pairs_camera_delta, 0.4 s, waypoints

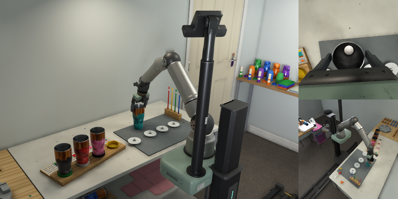R -75 59 2031, -21 81 56, 76 -23 61, 102. Base. Camera 986, 2 -93 -38

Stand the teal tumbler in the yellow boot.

position x=+0 y=+0 z=+0 grip=-27
